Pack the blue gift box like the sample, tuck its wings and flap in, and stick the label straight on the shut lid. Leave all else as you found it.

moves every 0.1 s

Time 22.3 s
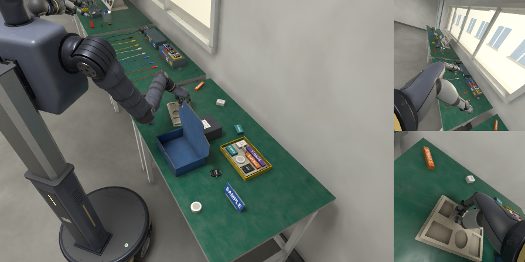C544 R477729545500600499597500525000t515542624i525555626m506558624r490540565l479539559e442675458 L364609570575550542543511410096t515512623i523394624m506394625r490460567l479461560e270630536

Rt507539475i494476488m499482490r500500497l501500497
Rr500500497
Ri495476488r500500497l501501498
Rt510532479i497485492m504481490r500500497l500501498
Rt507528482i497487493m505486493r500500497l500500498
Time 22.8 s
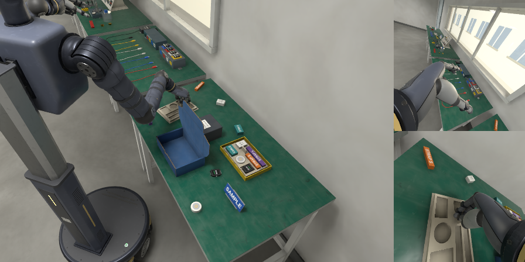C544 R477729545500600500597500525000t514550620i522547623m500556623r490540561l479540555e442675458 L364609570575550542543511410096t515512623i523394624m506394625r490460567l479461560e270630536

Rt505521488i498490495m504489495l500500498
Rt502514493i498493497m502491496r500501497l500501498
Rt502515492m501490495l500501498
Rt501509496i496497499m501493497r500501498l500501498
Rt501511494i497494497m501492496r499501498
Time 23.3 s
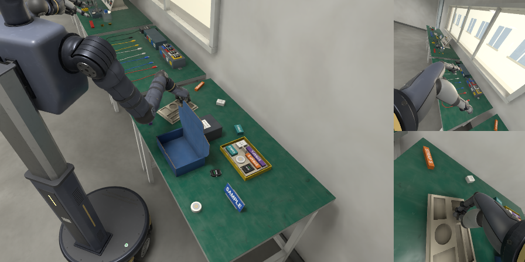C544 R477729545500600499597500525000t516550621i524550624m505558624r491541557l479541552e442675458 L364609570575550542543511410096t515512623i523394624m506394625r490460567l479461560e270630536

R500499500t502518491i496490495m501488495l500501499
R500497500500499501500t503522487i495487493m501486493r499502499
R500492500t504525484i495486492m501484492
R501487500500500502500t505528481i496482490m500481490
R500484499t508530479i498485492m499477487
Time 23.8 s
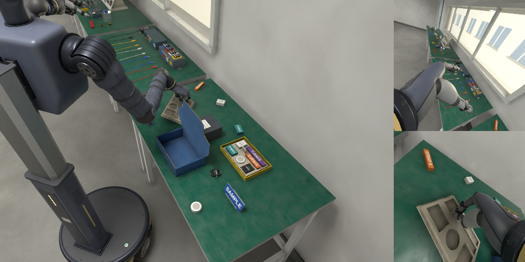C544 R476726545498600499597502525000t515551620i523547623m509562626r490543556l478542551e443675458 L364609570575550542543511410096t515512623i523394624m506394625r490460567l479461560e270630536

R501482500500500501500t506527482i497489494m496477487
R500485500t504520488i497491495m497481490
R500489500t504513493i499494497m499486493r500501499
R500494500t506512494
Rt504511495i498495498
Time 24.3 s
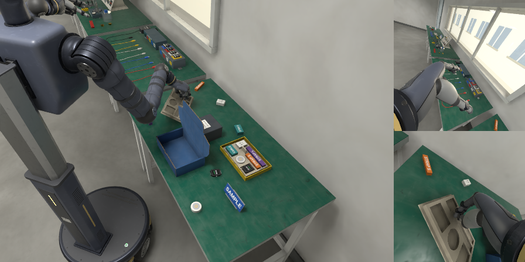C544 R476719545498600499597503525000t513551620i523547623m505562626r490543555l478542551e444674458 L364609570575550542543511410096t515512623i523394624m506394625r490460567l479461560e270630536

Rt503508496i499497499m500488494
Rt504509496
Ri499496498
Rr500500501
Rm500488494
